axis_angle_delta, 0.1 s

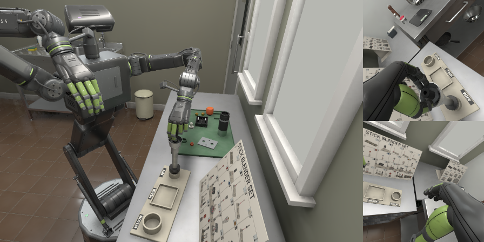R 392 -245 443, 0 0 -100, 100 0 0, 96, tips 15 -12 123, 21 106 124, 4 106 125, -13 107 122, -28 104 102. L 496 31 234, 1 0 -100, -36 93 -1, 28, tips 15 -25 124, 24 -68 125, 7 -68 125, -10 -40 66, -21 -40 59. Base. Camera 953 -516 721, -53 68 -51, 78 63 3

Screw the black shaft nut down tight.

right position: 0.0 0.0 0.0; rotation: -0.99 -0.12 0.03 0.1
left position: 0.0 0.0 0.0; rotation: 0.52 0.85 -0.02 0.1; gripper: 2.2; thumb: 0.0 -0.5 0.0; index: 0.0 0.4 0.0; middle: 0.0 0.5 0.0; ring: 0.0 0.0 0.0; little: 0.0 0.0 -0.1
base: 0.0 0.0 0.0
